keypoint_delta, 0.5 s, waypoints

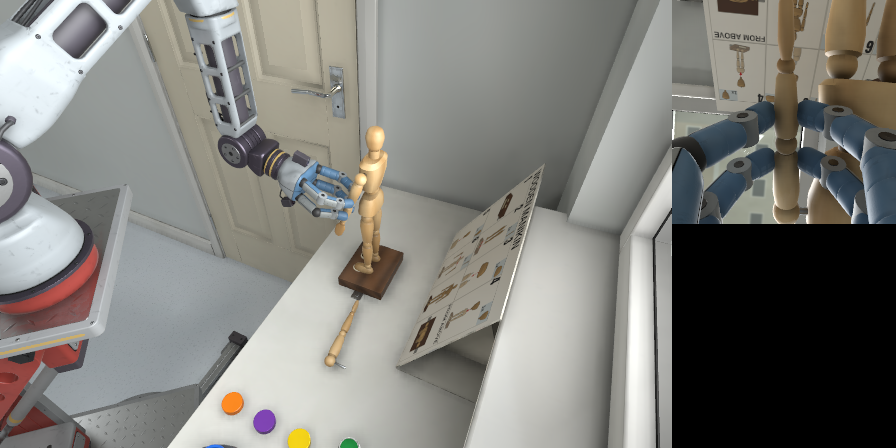R -12 520 623, 83 32 -45, 44 11 89, 10, tips 18 -11 146, 18 15 146, -18 15 146, -18 -13 146. Base. Camera 774, -4 67 74, 100 7 0

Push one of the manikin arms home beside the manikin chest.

R501500503499499496503500504t500499500i500501500m500501500r500499500 B500500500
